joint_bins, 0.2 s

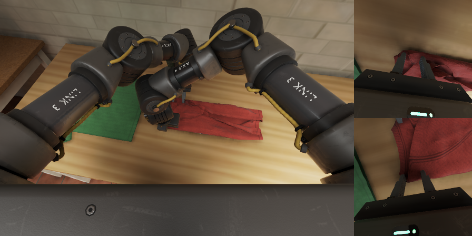R joints 87 -16 -122 92 -68 -18 30, 446 41 21, 29 -6 -96, -19 -98 1, 39. L joints 83 -18 -131 35 -64 35 -40, 572 -6 21, -16 -1 -99, -19 -98 4, 37. Torso joints 767. Base. Head 0 60. Camera 117 0 646, 50 0 -87, 0 -100 0

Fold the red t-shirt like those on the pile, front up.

128 130 128 130 130 126 127 91 126 126 124 123 129 131 128 85 129 128 128 128 128 128
